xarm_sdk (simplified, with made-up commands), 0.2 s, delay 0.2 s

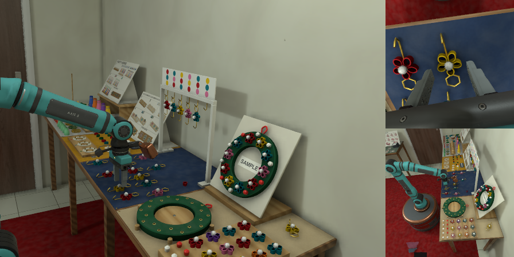R 515 -5 37, 0 0 -100, -10 99 0, 56. Base. Camera 91 -1139 601, 54 80 -26, 84 -54 6
arm.set_servo_cartesian([515.0, -5.5, 36.7, -180.0, 0.1, -174.2])
arm.set_gripper_position(431)
base.move(0.0, 0.0, 0.0)

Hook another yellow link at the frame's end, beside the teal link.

arm.set_servo_cartesian([515.0, -5.4, 13.5, -180.0, 0.0, -174.2])
base.move(0.2, -0.1, 0.0)
